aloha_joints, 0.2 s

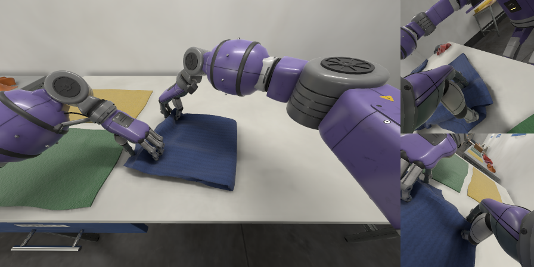R joints 127 8 -95 61 111 -55 -32, 609 101 833, -1 -3 -100, 21 98 -3, 9, tips 17 38 122, 21 63 125, 4 62 124, -12 60 122. L joints 85 56 -43 108 109 -85 -58, 442 169 827, -1 -8 -100, 21 97 -8, 70, tips 15 -4 125, 21 -89 126, 4 -90 125, -12 -90 122. Torso joints 276. Base. Head 0 46. Camera 205 0 1159, 70 0 -72, 0 -100 0
[1.489, 0.981, -0.747, 1.879, 1.900, -1.490, -1.014, 0.73, 0.015, -0.004, 0.125, 0.021, -0.089, 0.126, 0.004, -0.090, 0.125, -0.012, -0.090, 0.122, 2.214, 0.142, -1.657, 1.057, 1.938, -0.964, -0.554, 0.10, 0.017, 0.038, 0.122, 0.021, 0.063, 0.125, 0.004, 0.062, 0.124, -0.012, 0.060, 0.122, 0.276, 0.000, 0.000, 0.000, -0.001, 0.800]

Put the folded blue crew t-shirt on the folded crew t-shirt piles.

[1.483, 0.981, -0.749, 1.879, 1.895, -1.486, -1.018, 0.73, 0.015, -0.004, 0.125, 0.021, -0.089, 0.126, 0.004, -0.090, 0.125, -0.012, -0.090, 0.122, 2.213, 0.141, -1.657, 1.056, 1.938, -0.964, -0.556, 0.00, 0.017, 0.052, 0.117, 0.020, 0.052, 0.121, 0.004, 0.058, 0.123, -0.013, 0.059, 0.122, 0.276, 0.000, 0.000, 0.000, -0.004, 0.800]
